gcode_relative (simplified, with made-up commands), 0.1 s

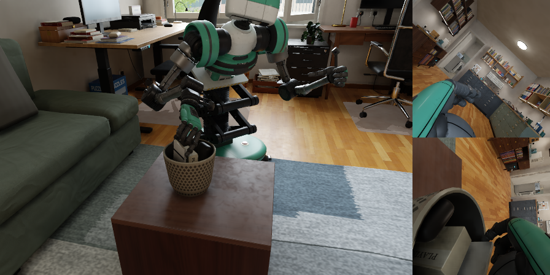R 523 -500 630, 1 -60 -80, 100 -1 2, 52, tips 15 1 124, 15 93 125, 6 44 71, -10 41 62, -21 40 56. L 601 54 811, -9 -99 5, -96 8 -28, 96, tips 15 12 123, 21 -106 124, 4 -106 125, -13 -107 122, -28 -104 102. Camera 1265 -852 1071, -77 46 -45, 52 85 -1

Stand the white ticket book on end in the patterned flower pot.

T1 G91 G1 X0.4 Y0.7 Z-6.1 A0.0 B0.0 C0.0 S37.6
